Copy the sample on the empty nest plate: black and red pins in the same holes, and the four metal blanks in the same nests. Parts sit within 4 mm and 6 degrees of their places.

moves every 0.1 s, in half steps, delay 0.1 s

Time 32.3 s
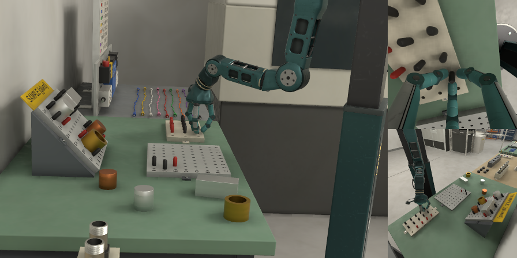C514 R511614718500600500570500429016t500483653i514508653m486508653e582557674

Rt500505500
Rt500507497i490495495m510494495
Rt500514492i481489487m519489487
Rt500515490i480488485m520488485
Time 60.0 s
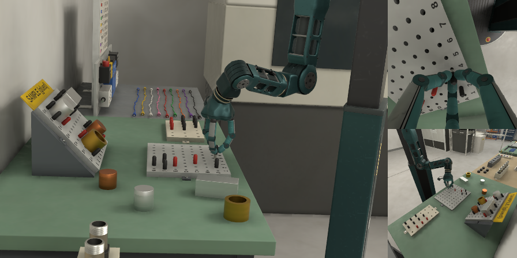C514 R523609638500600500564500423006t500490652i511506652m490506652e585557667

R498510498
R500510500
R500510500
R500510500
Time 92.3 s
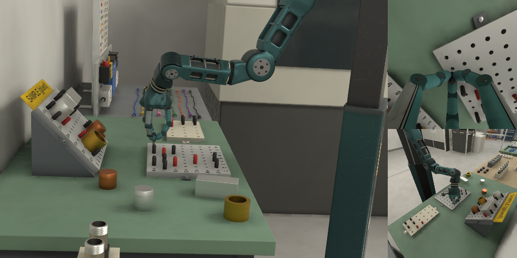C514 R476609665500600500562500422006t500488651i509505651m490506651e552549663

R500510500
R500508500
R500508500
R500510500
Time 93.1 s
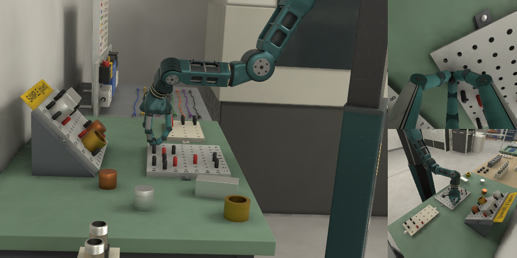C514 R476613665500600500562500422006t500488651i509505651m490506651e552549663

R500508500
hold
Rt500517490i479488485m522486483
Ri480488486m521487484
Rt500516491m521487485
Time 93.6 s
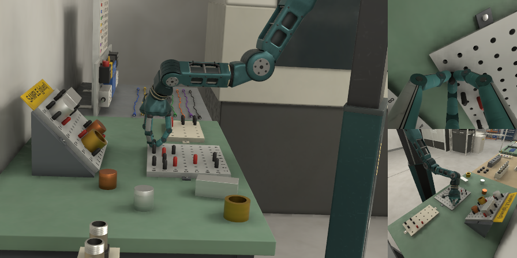C514 R476615665500600500562500422005t500488651i509505651m491505651e552549663

Rt500508496i490494494m511493493
R500500500t500499500i499500500m501500500
Ri501500500m499500500
R500498500t500499500i501501500m499501500
R500496500t500499499i501501499m499501499
R500490500t500498499i502501499m498501499
R500474502t500494500i505503500m494503500
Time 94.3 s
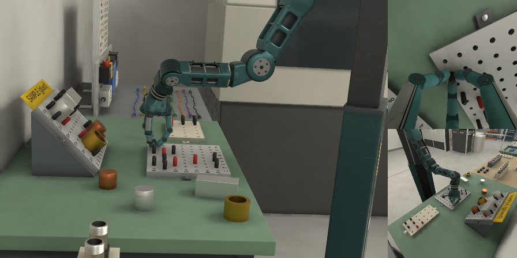C514 R476614665500600500562500422011t500486651i512507652m488507652e552549663

R503450508t500495501i505503501m495503501
R512448531500502500500
R527466567t500499501i502501501m498501501
R536484592500504500500
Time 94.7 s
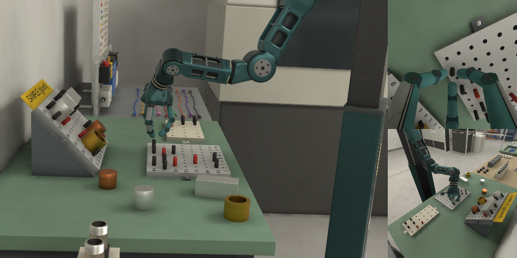C514 R477605668499600500562500421021t500480652i516509652m483510652e554550664

R539494602500506500500
R541500602
R541502600500504500500
R539500600502504500500
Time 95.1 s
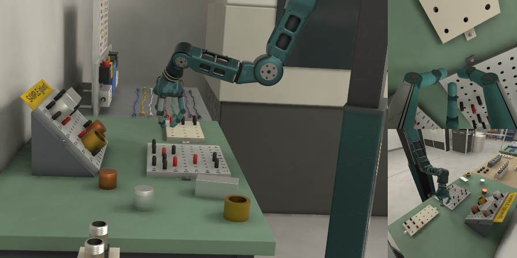C514 R486603689499600500559500420023t500480652i517510652m483510652e562553671

R539500600502504500500
R539500600500504500500
R539500600500506500500
R539500602502506500500
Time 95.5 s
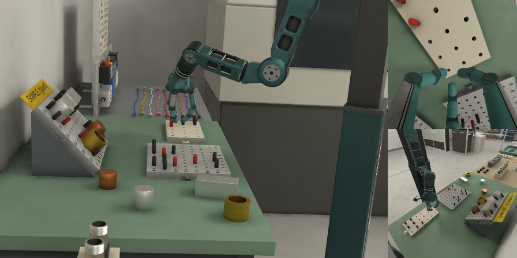C514 R495603711499600499557500418023t500480652i517510652m483510652e567554677

R539500602502504500500
R539500600502504500500
R539500600502504500500
R536512588502504500500
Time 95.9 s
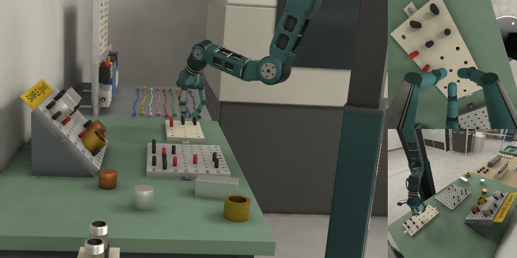C514 R503603734499600500554500416023t500480652i517510652m483510652e568554684

R527536567
R515548540
R506544515500502500500
R502532502
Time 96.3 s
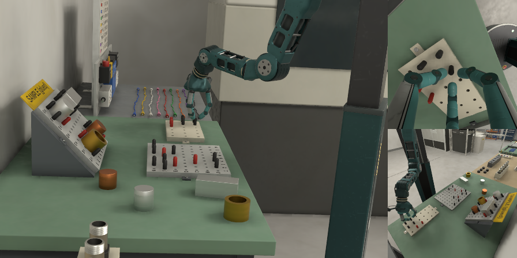C514 R509610749500600500552500415023t500480652i517510652m483510652e567552690

R500514498502500500500
hold
hold
Rt500503500i498499500m502499500
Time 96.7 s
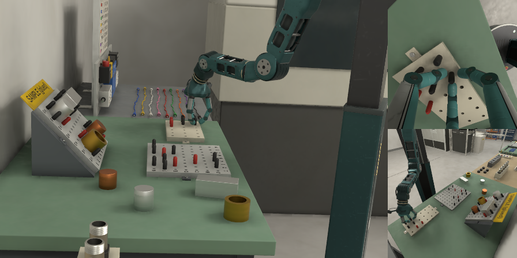C514 R510614750500600500552500414023t500480652i517510652m483510652e567552690

Rt500505500i496498500m504497500
Rt500505500
Rt500505500i496498500m505497500
Rt500505500i496498500m505497500
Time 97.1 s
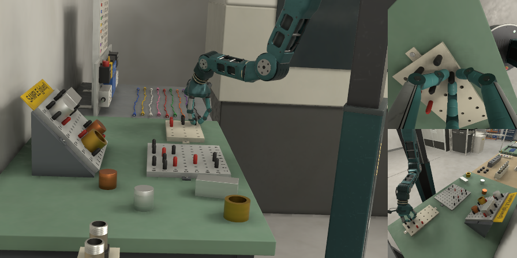C514 R510614750500600500552500414014t500485652i514508652m486508653e567552690

Rt500504500i496498500
Rt500504497i494497496m507496496
Rt500513492i484491489m517490488
Rt500514492i482490488m519489487
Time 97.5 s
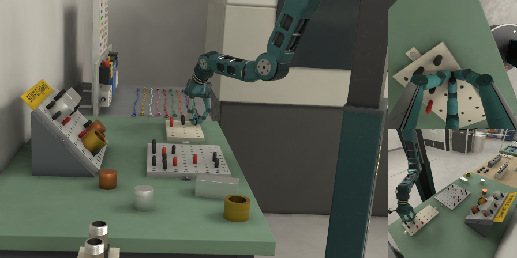C514 R510614750500600500552500414008t500488652i511506652m489506652e567552690

R500488500i484491489m517490488
R500474498t500515492i482490488m519489487
R500456498
R499442490
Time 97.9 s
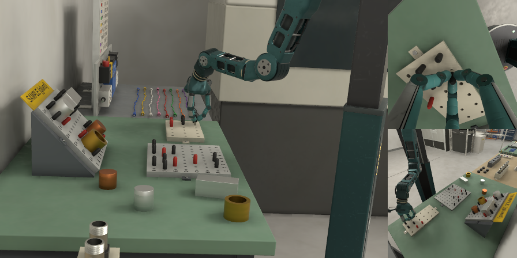C514 R510610749500600500552500414006t500489651i510506651m490506652e568552690

R491446461
R483460428t500516491i481489487m520488485
R478480408t500518489i478487484m523486483
R479494402t500520488i476486482m525485480
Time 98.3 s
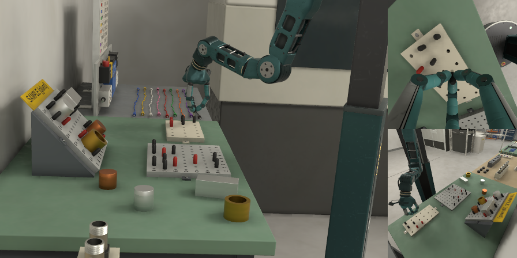C514 R507600738499600501552501414006t500489651i510506651m490506651e569553686

R479500400t500521487i474485480m527484479
R477500400498498500500m527484478
R477500400t500521486
R477502400
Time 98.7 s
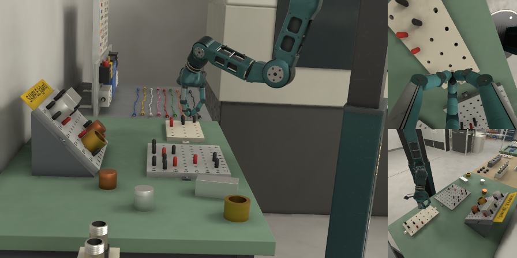C514 R502599716500600501552501415005t500489651i510506651m490506651e571555678

R477500400
R477500400t500519488i476486482m525485480
R479500400t500516491i479488486m522487484
R479500400t500515491i481488486m521488485
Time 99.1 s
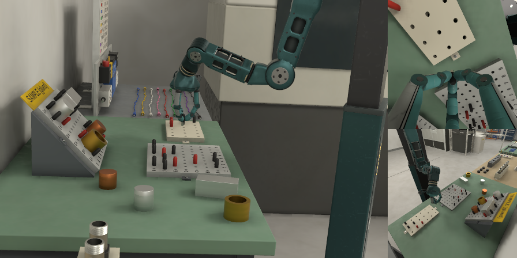C514 R497600694500600501552501415005t500490651i510506651m490506651e571556672

R477500400500498500500t500517490i479488485m522487483
R478506404t500519489i476486483m525485481
R482522420t500518489i478487484m523486482
R486538439t500516491i481488487m520488485
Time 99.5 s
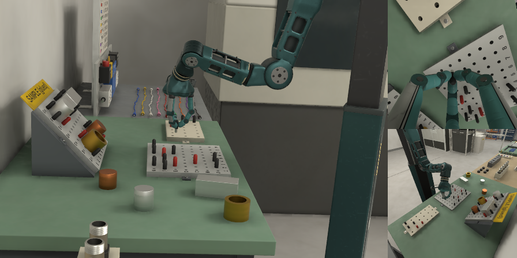C514 R492601672499600501553501415005t500489651i510506651m490506651e567554667

R492540467t500518489i478487484m523486482
R499534490t500517490i480488485m522487484
R502520500t500515491i481488487m520488485
R502508502498500500500m520488485
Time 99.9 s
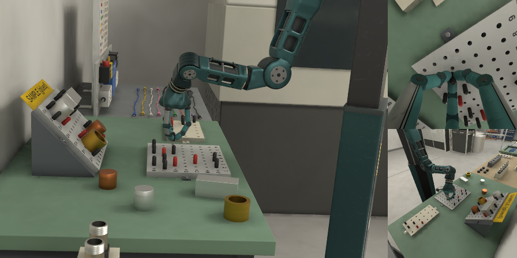C514 R491609666500600501553501415005t500489651i510506651m490506651e565554665

Rm520488485
R500500500
hold
R500504500t500516491m521487485
R500508502
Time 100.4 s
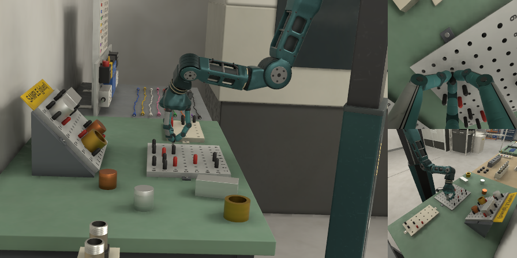C514 R491609666500600500553500415006t500489651i510506651m490506651e565554665

R500510502
R500510500
R500510500
R500508500
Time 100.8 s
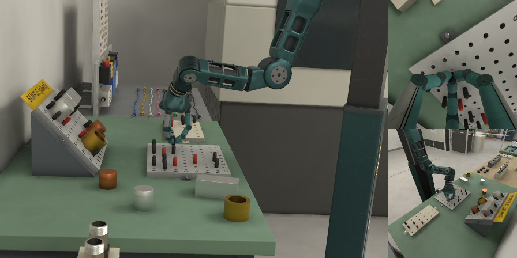C514 R491611666500600500553500415006t500489651i510506651m490506651e565554665

R500508500
R500510500
R500510500
R500508500
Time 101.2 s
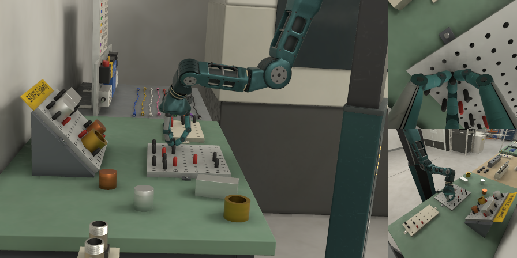C514 R491613666500600500553500415006t500489651i510506651m490506651e565554665

R500504500
R500502500
Ri481488487m520487485
hold
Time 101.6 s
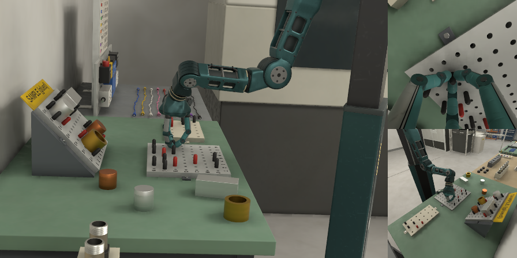C514 R491615666500600500553500415006t500489651i510506651m490506651e565554665

Rt500512494i485491491m516490490
R500500500t500504498i495497497m506496497
R500498500t500499500i501500500m499500500
hold
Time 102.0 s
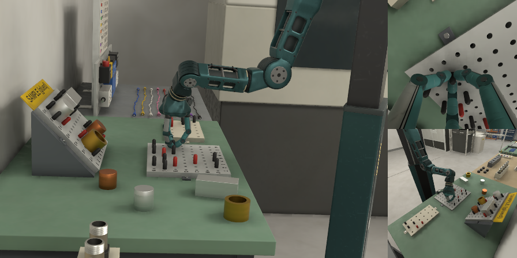C514 R491614666500600500553500415007t500488652i511506651m490506652e565554665

R500498500t500499500i501501500m499501500
R500492500t500498499i502501499m499501499
R500484500t500495500i504502500m495503500
R501466504t500494500i505503500
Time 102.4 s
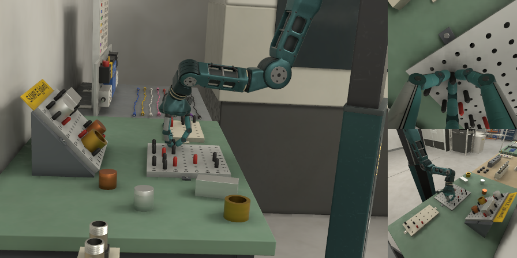C514 R491613666500600500553500415012t500486651i513507651m488507652e565554665

R500450512t500495501i504502501
R498456545
R496472579
R496488597m499501500
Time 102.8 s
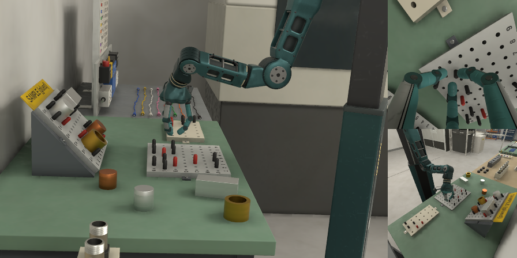C514 R491604673499600500553500415022t500480652i517510652m483510652e565554666

R495496601
R495500599
R495500599
R495500599
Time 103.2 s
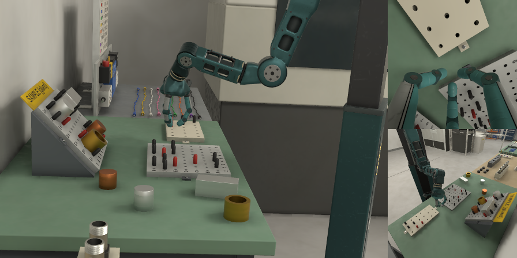C514 R490603695500600500553500415023t500480652i517510652m482510652e565554672

R495500599
R495500601
R495500601
R495500599
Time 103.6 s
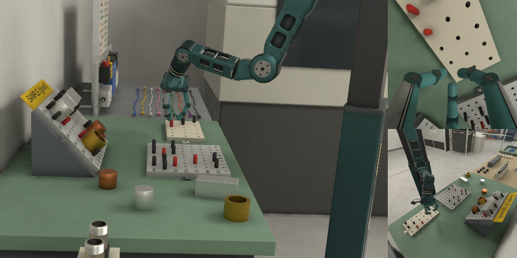C514 R489604718500600500553500415023t500480652i517510652m482510652e561552679

R494504596
R497526573
R498546545
R499546520
